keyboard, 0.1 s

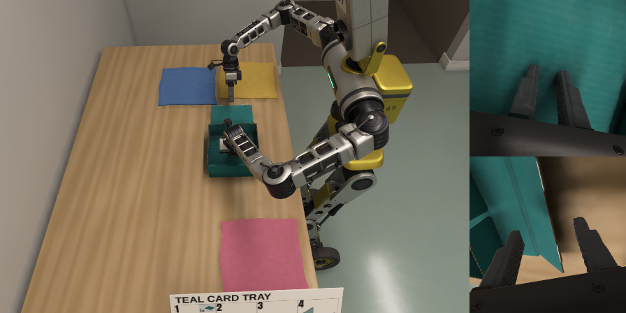R -16 1045 1143, 2 93 -38, -4 38 93, 54. L -6 1111 881, -2 94 35, 100 0 5, 20. Base. Camera 1128, 0 79 61, 100 0 0

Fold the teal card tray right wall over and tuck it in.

R> f1 w3 k1
